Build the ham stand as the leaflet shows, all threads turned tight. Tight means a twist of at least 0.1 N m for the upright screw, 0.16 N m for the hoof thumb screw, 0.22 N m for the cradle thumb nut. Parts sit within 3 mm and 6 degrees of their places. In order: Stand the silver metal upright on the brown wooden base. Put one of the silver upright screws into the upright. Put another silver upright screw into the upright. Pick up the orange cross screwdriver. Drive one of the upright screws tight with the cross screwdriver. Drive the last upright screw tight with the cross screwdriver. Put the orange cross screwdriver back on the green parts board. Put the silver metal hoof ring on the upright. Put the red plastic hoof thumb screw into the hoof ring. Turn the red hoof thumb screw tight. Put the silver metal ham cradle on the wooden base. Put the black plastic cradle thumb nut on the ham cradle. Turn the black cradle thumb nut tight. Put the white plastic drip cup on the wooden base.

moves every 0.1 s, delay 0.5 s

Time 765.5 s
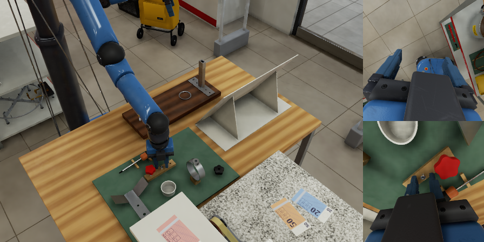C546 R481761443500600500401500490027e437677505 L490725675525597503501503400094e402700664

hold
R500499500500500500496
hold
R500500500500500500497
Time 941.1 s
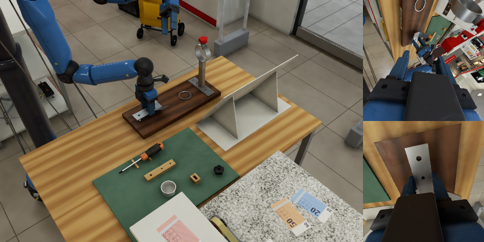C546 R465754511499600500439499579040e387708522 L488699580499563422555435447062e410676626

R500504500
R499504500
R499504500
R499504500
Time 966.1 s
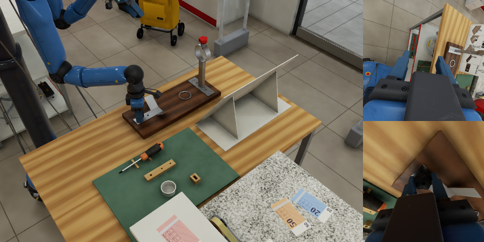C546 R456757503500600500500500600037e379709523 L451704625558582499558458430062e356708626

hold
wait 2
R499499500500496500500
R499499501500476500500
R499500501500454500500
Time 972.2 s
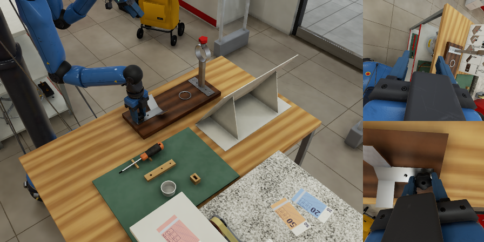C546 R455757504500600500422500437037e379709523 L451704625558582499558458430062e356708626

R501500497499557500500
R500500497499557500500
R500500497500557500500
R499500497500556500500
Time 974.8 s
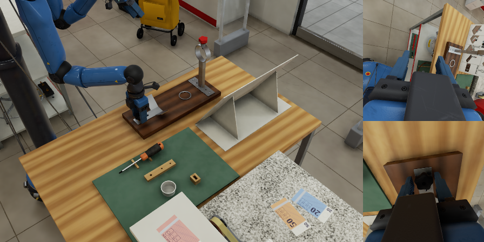C546 R456757503501600499421501562049e379709523 L451704625558582499558458430062e356708626

R499500499500444500500
R500500500500444500500
R500500500500443501500
R500500500499444501500
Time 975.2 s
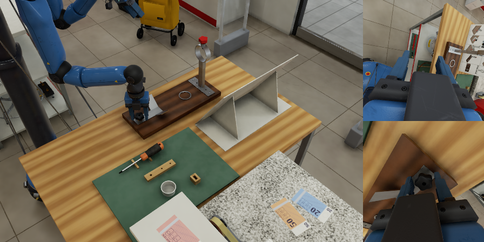C546 R456757503500600500402500480049e379709523 L451704625558582499558458430062e356708626

R500500499500444500500
R500499499500444500500
R500499500500444500500
R500500500500444500500
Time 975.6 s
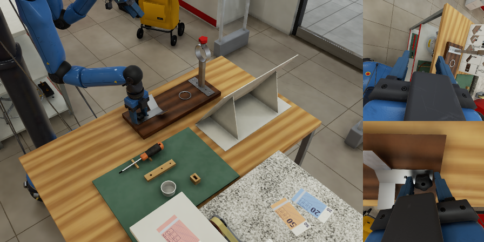C546 R456757503501600500453500412049e379709523 L451704625558582499558458430062e356708626

R500500499500444500500
R501499500500444500500
R501499500500444500500
R500500500500444500500
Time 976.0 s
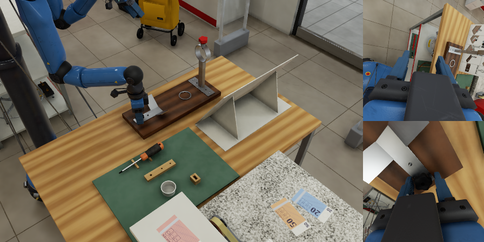C546 R456757503500600500537500407049e379709523 L451704625558582499558458430062e356708626

R500500500500443500500
R500500500500443500460
R500500500500444500460
R501500501500448499460
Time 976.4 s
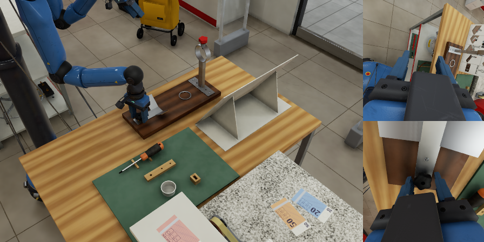C546 R456757503500600500595500468049e380709523 L451704625558582499558458430062e356708626

R501499501500468499500
R500499500500490500460
R499499500500499500490
R499499500500500500490
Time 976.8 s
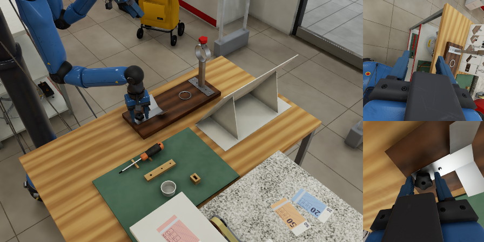C546 R456757503499600500585501552049e380709523 L451704625558582499558458430062e356708626

R499499500500500500490
hold
hold
hold
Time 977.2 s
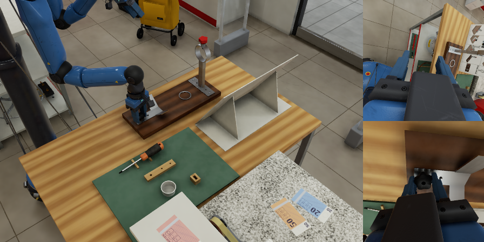C546 R456757503500600500559500581036e379709523 L451704625558582499558458430062e356708626

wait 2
R499499500500524500500
R499500499500548500500
R499500499500556500500
R499500500500556500500
R500500500500556500500
R500500500500556500500
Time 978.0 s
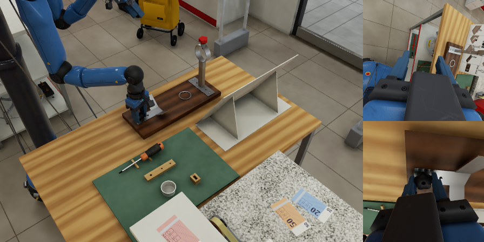C546 R456757503500600500570500571036e379709523 L451704625558582499558458430062e356708626

R500500500500556500500
R500500500500556500500
R501500500500556500500
R501499500500556500500
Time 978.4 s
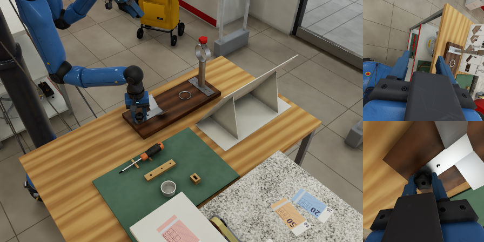C546 R456757502500600500600500493036e379709523 L451704625558582499558458430062e356708626

R501499500500557499500
R501500500500557499500
R502500500500556500500
R502500499500556499500
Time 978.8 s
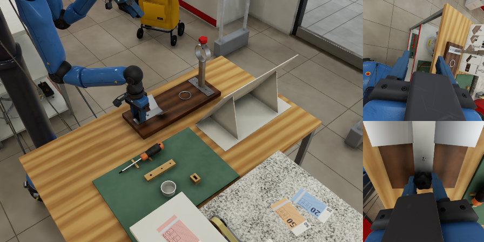C546 R455758503500600500559500419036e379709523 L451704625558582499558458430062e356708626

R502500499500556499500
R502500499500556499500
R502500499500556499500
R502500498500557499500
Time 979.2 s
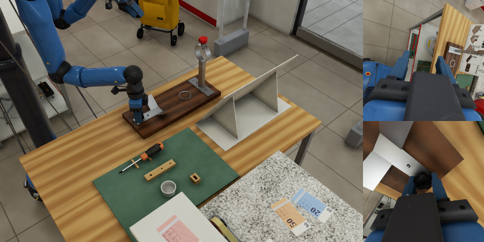C546 R455758503500600500476500403036e379709523 L451704625558582499558458430062e356708626

R501500498500557499500
R501500498500556499500
R501500498500556499500
R501500498500556499500
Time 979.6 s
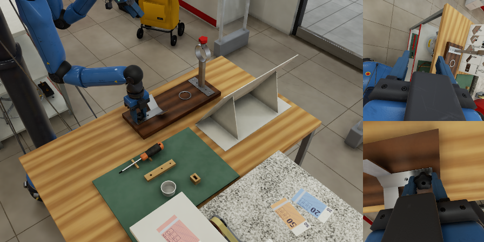C546 R455758504500600500410500456036e379709523 L451704625558582499558458430062e356708626

R500500498499556500500
R500500498499556500500
R500499498500557500500
R499499498500553500500
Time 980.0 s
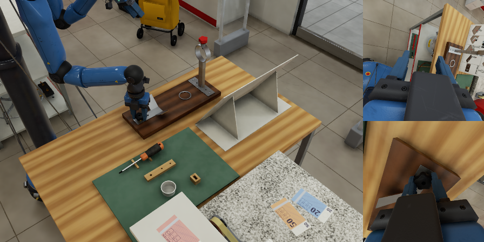C546 R456758504500600500408500540036e379709523 L451704625558582499558458430062e356708626

R499499498499532500500
R499499499499511500500
hold
hold
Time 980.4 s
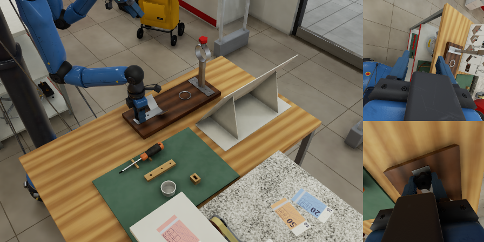C546 R456758503500600500472500596036e380709523 L451704625558582499558458430062e356708626

R499499499499499500514
R499499499499499500512
hold
hold
